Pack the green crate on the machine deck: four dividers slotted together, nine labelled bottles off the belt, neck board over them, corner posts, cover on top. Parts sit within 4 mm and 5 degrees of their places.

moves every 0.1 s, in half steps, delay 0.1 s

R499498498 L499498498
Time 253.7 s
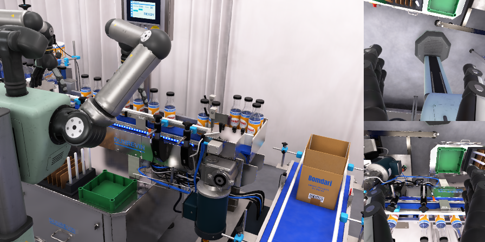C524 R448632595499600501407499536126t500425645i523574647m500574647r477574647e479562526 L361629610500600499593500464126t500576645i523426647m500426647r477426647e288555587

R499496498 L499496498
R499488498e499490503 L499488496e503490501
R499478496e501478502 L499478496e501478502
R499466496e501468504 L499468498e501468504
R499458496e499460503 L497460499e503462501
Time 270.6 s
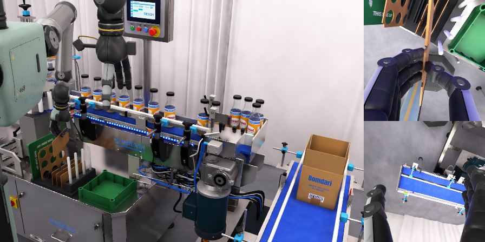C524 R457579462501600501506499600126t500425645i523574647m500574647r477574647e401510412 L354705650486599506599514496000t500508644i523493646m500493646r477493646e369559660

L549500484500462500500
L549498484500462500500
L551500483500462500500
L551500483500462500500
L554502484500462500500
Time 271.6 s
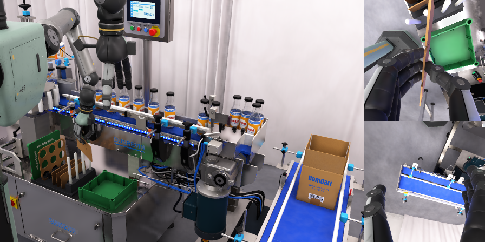C524 R457579462501600501506499600126t500425645i523574647m500574647r477574647e401510412 L385708643485599495577515562000t500508644i523493646m500493646r477493646e371565661

L565524485500462500500
L565530487502462499500
L563548486503464501500
L559568487503468503500
L539586491504480507500
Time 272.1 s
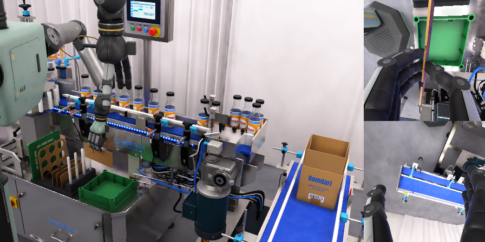C524 R457579462501600501506499600126t500425645i523574647m500574647r477574647e401510412 L402719639487599491550515585000t500508644i523493646m500493646r477493646e378579661

L519598494504490507500
L507596496504496507500
L501584497506500506500e544576467
L499560496506502504500e533556472
L501538497
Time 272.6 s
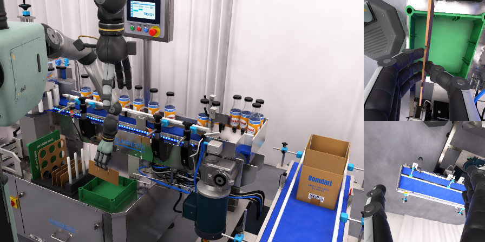C524 R457579462501600501506499600126t500425645i523574647m500574647r477574647e401510412 L407744639481598493543515589000t500508644i523493646m500493646r477493646e390603654

L496516499503500501500
hold
hold
hold
L499512498499498498500
L501524497497498499500
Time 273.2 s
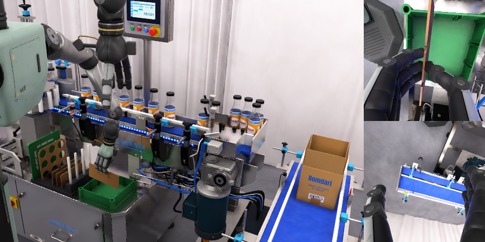C524 R457579462501600501506499600126t500425645i523574647m500574647r477574647e401510412 L407747639480598494543514589000t500508644i523493646m500493646r477493646e392608651

L499526496497500499500
L499522498
L503514497
L506510494
L503508495498500494500
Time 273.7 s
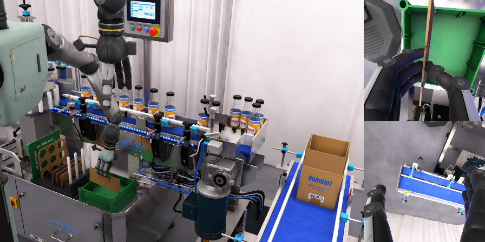C524 R457579462501600501506499600126t500425645i523574647m500574647r477574647e401510412 L408754638481598493542515589000t500508644i523493646m500493646r477493646e393613649

L494512500497500491500
L491518503494500489500
L491526503494500489500
L492538501
L496546499
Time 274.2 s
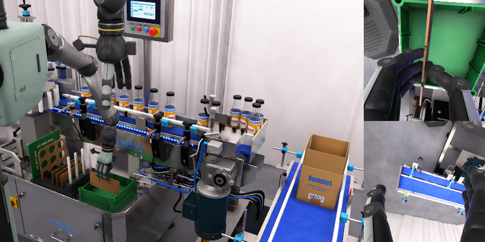C524 R457579462501600501506499600126t500425645i523574647m500574647r477574647e401510412 L407759639488599489543515589000t500507644i523493646m500493646r477493646e391615648

L497538499
L500524500
L499512498
L497502499t500479488m500513494
hold
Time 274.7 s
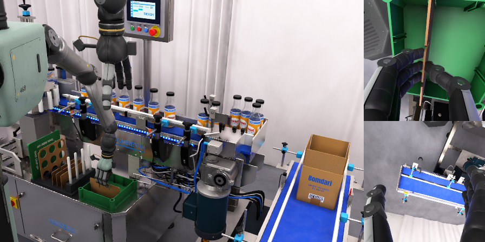C524 R458579462501600501506499600126t500425645i523574647m500574647r477574647e401510412 L406768639488599489543515589000t500507644i523493646m500493646r477493646e392624642

hold
Lt500484492i500509496m500510496r500509496
Lt500494498i500503499m500503499r500503499
Lt500501500i500499500m500499500r500499500
hold
Li500499500
Lt500501500m500499500r500499500
Lt500503500i500497500m500497500r500497500
Lt500507500i500494500m500493500r500493500
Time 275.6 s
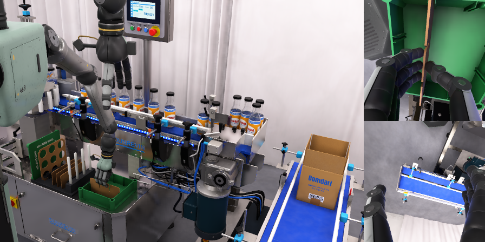C524 R457579462501600501506499600126t500425645i523574647m500574647r477574647e401510412 L406768639489599489543515589002t500510645i523490647m500490647r477490647e392623642

Lt500507500m500494500r500494500
Lm500496500r500496500
hold
Lt500501500
L499496498
L499482498
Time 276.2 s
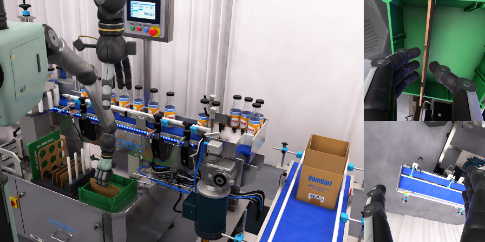C524 R457579462501600501506499600126t500425645i523574647m500574647r477574647e401510412 L406768639488599489543515589015t500517645i523485647m500484647r477484647e392624642

L496462501
L488436502502508499500
L477420501504516499500
L465424503504526501500
L455436504507532502500
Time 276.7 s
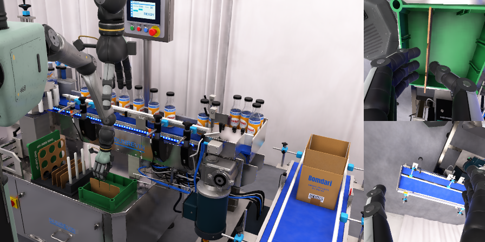C524 R457579462501600501506499600126t500425645i523574647m500574647r477574647e401510412 L404755639488599492549513586015t500517645i523485647m500484647r477484647e389612650

L453444505507536502500
L453444505506536500500
L455446504506534500500
L451448506509534501500
L449450506509536501500
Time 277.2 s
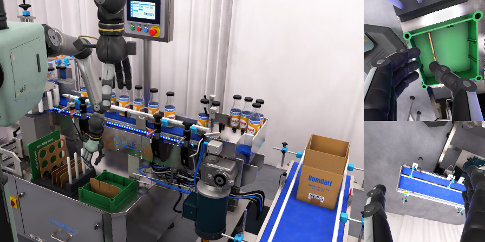C524 R457579462501600501506499600126t500425645i523574647m500574647r477574647e401510412 L392739641487599502574509567015t500517645i523485647m500484647r477484647e383596657

L446452508506536500500
L442458511504536501500
L438466516504536501500
L429474521504536499500
L423482523502536499500
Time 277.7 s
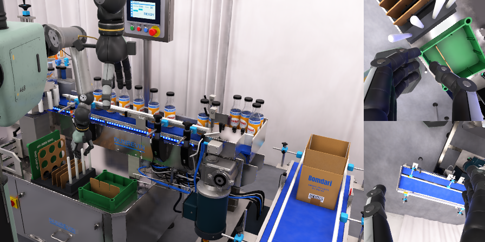C524 R457579462501600501506499600126t500425645i523574647m500574647r477574647e401510412 L377727644488598513592506538015t500517645i523485647m500484647r477484647e377584660

L417490530502536499500
L411496532500536500500
L406498535500536500500
L408500535499536498500
L413506537499536498500
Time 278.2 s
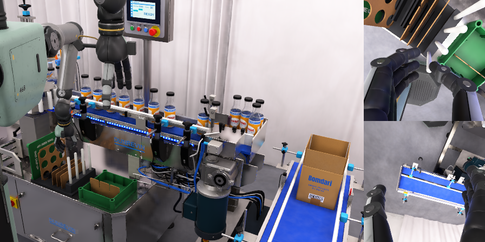C524 R457579462501600501506499600126t500425645i523574647m500574647r477574647e401510412 L355725653494598517600506505015t500517645i523485647m500484647r477484647e374581661

L425516540500536500500
L447540545500534500500
L474566549498532501500e497580484
L501580548498526501500
L520584546498522501500
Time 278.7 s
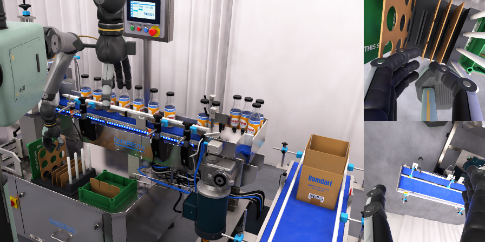C524 R457579462501600501506499600126t500425645i523574647m500574647r477574647e401510412 L338734665499599517596505473015t500517645i523485647m500484647r477484647e372595659

L520578542498518501500
L516566535500514500500
L510548524500510500500
L507530515500506500500
L504512507
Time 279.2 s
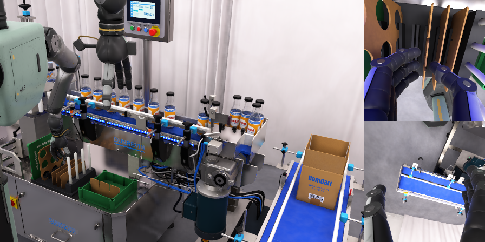C524 R457579462501600501506499600126t500425645i523574647m500574647r477574647e401510412 L343754675502599514590505457015t500517645i523485647m500484647r477484647e371614652

hold
hold
L498498501
hold
L497502499500502500500t500498500i500502500m500502500r500502500
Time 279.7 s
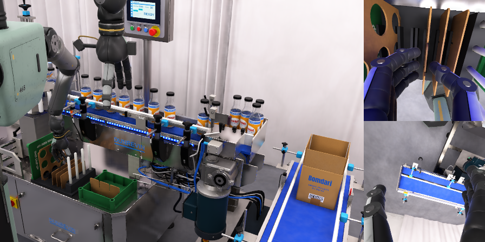C524 R457579462501600501506499600126t500425645i523574647m500574647r477574647e401510412 L343756676502599515590505456015t500517645i523485647m500484647r477484647e370616651

L499514496t500499500i500501500m500501500r500501500
L501526496500498500500t500494498i500504499m500503499r500503499
L501532496t500499500i500502500m500501500r500502500
L499532498t500498499i500502499r500502499
L499528498t500492498i500504499m500504499r500504499
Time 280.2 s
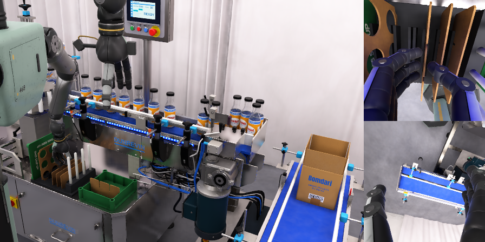C524 R457579462501600501506499600126t500425645i523574647m500574647r477574647e401510412 L344762676502599514590505457010t500514644i523487646m500486646r477487646e369621648

L497520499t500500501i500501500m500502500r500501500
L497510499t500497499i500502499m500502499r500502499
Lt500503502i500498501m500500501r500499501
hold
hold
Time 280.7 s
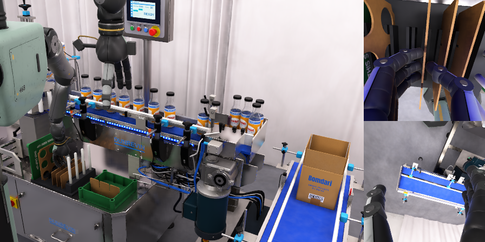C524 R457579462501600501506499600126t500425645i523574647m500574647r477574647e401510412 L343766676502599514590505457006t500512644i523489646m500488646r477489646e367626644

Lt500501500
hold
Lt500496500i500504500m500504500r500504500
Lt500495500i500505500m500505500r500505500
Li500506500m500506500r500505500
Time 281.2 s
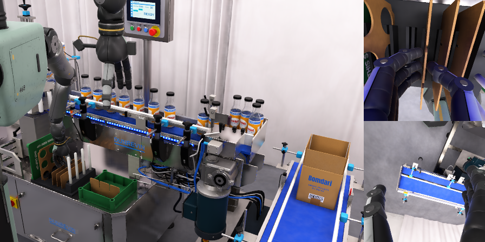C524 R457579462501600501506499600126t500425645i523574647m500574647r477574647e401510412 L344766676502599514590505457004t500512645i523489647m500490647r477489647e367626644

Lt500495500i500506500m500505500r500505500
Lt500495498i500502499m500503499r500502499
Lt500486492i500506496m500507496r500506496
Lt500478487i500510494m500511494r500510494
Lt500478486i500512494m500512493r500512494
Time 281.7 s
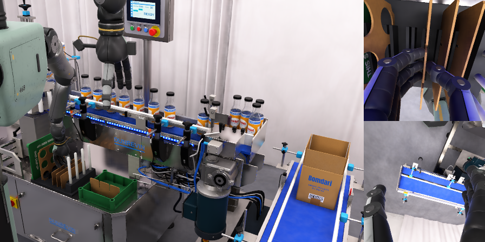C524 R457579462501600501506499600126t500425645i523574647m500574647r477574647e401510412 L344766676502599514590505457000t500508645i523493646m500493647r477492646e367626644

L499488498t500478488m500513494
L499470498t500479488
L496446495503500501500
L491424486
L486412471501500504500
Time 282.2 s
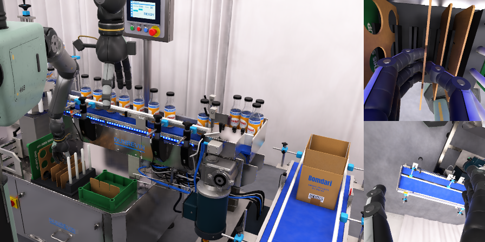C524 R457579462501600501506499600126t500425645i523574647m500574647r477574647e401510412 L343757675501599516590506457000t500508644i523493646m500493646r477493646e370619649

L478410453502500506500
L474410441503500508500
L476410441503498508500
L484408446503496508500
L498404454501492504500
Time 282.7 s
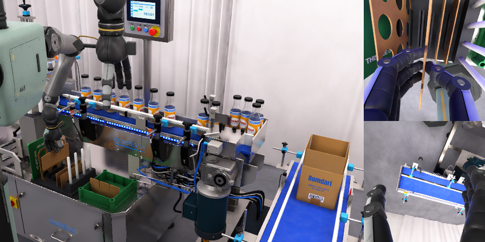C524 R457579462501600501506499600126t500425645i523574647m500574647r477574647e401510412 L338733662495598518590513458000t500508644i523493646m500493646r477493646e373595659

L510400461501486502500
L523402467500482500500
L533416472500476500500e485402499
L544442475498468501500
L549468477498462501500
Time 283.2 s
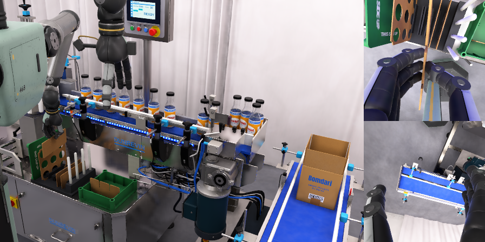C524 R457579462501600501506499600126t500425645i523574647m500574647r477574647e401510412 L345708653490598518596515474000t500508644i523493646m500493646r477493646e371568661

L549486484500462500500
L552496485500462500500
L552498485500462500500
L552498485500462500500
L552498485500462500500
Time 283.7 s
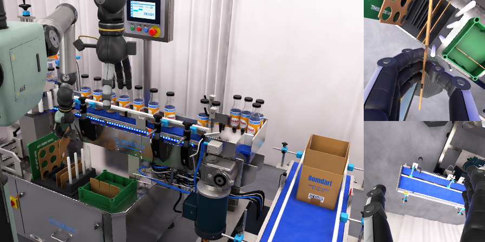C524 R457579462501600501506499600126t500425645i523574647m500574647r477574647e401510412 L359705649484598513598514510000t500508644i523493646m500493646r477493646e369561660

L552500485500462500500
L552502485500462500500
L553502489500462500500
L554504492500462500500
L562508496500462500500
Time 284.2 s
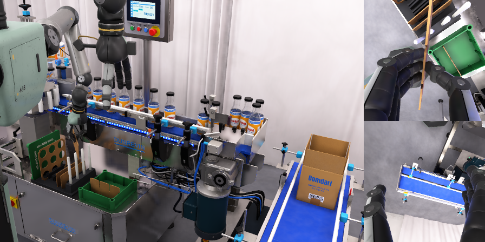C524 R457579462501600501506499600126t500425645i523574647m500574647r477574647e401510412 L374706645481598506588514544000t500508644i523493646m500493646r477493646e370564661

L566512501500464500500
L570518508500464500500
L577522515500462500500
L580526518500462500500
L582528519502462499500
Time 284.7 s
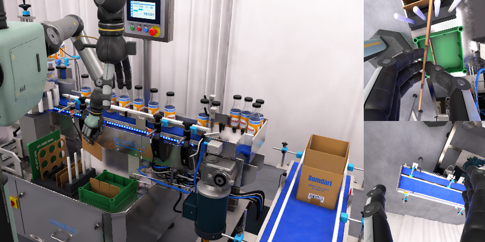C524 R457579462501600501506499600126t500425645i523574647m500574647r477574647e401510412 L394711648480598499567515573000t500508644i523493646m500493646r477493646e375573661

L578540518503464501500
L573558516503468501500
L554578511503476503500
L532594506504486507500
L511596501507494508500e556592460
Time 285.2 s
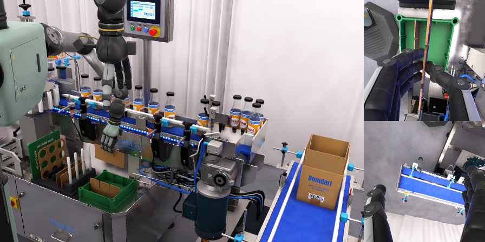C524 R457579462501600501506499600126t500425645i523574647m500574647r477574647e401510412 L413728653478597494543515589000t500508644i523493646m500493646r477493646e386592658

L501592497506500506500
L502572499506502504500
L497550497504500505500
L497526499
L497508499
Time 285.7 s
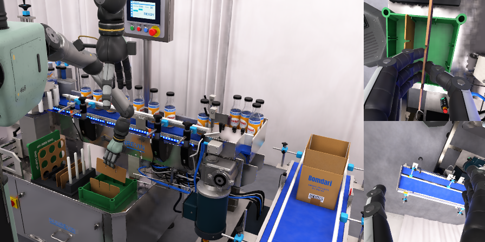C524 R457579462501600501506499600126t500425645i523574647m500574647r477574647e401510412 L414748652472596497541515590000t500508644i523493646m500493646r477493646e398612647

hold
Lm500514493r500512495
hold
L500504500501500497500
L502514499504500494500
